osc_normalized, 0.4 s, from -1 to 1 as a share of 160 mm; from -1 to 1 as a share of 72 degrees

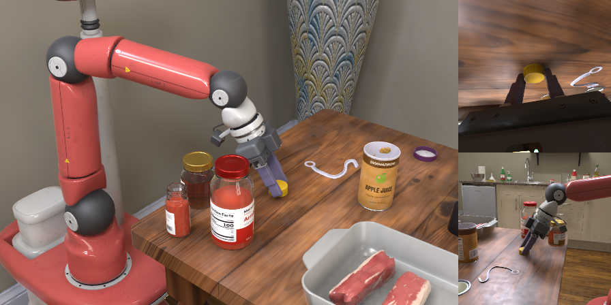R 479 180 19, 44 19 -88, -40 92 0, 38. Camera 1038 -619 649, -57 66 -50, 76 65 -1

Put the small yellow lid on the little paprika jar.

[-0.129, -0.137, 0.410, 0.001, -0.004, 0.099, 1.00]
